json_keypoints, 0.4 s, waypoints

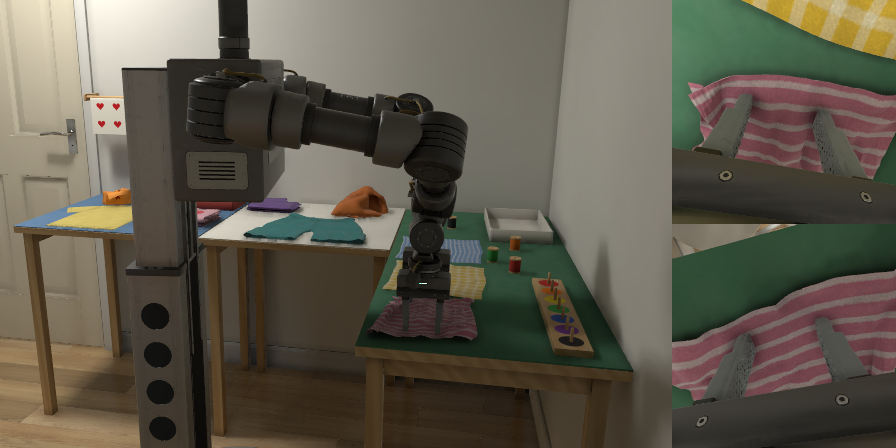R 456 -83 779, 0 0 -100, -99 15 0, 57. L 479 90 779, -1 0 -100, 99 -15 -1, 57. Base. Camera 315 -1356 1332, -3 97 -25, 100 4 1
{"right": {"points": [456.6, -83.5, 899.4, 494.4, -89.3, 779.3, 418.2, -77.5, 779.5]}, "left": {"points": [479.9, 89.7, 899.0, 517.2, 84.2, 778.7, 441.0, 95.6, 779.3]}, "base": [0.0, 0.0, 0.000]}

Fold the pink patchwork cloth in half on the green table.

{"right": {"points": [456.7, -83.9, 893.1, 494.6, -89.5, 773.0, 418.4, -77.9, 773.1]}, "left": {"points": [480.4, 89.5, 892.6, 517.8, 84.1, 772.4, 441.6, 95.5, 772.8]}, "base": [0.1, 0.0, 0.000]}
